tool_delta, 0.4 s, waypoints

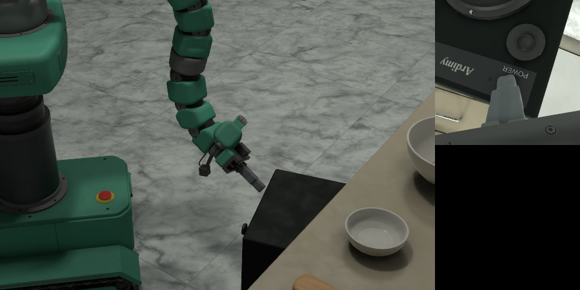R 109 1141 1430, 69 48 -54, 29 50 82, 0. Camera 1445, 0 58 82, 100 0 0

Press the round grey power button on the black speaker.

R498500509500500500501
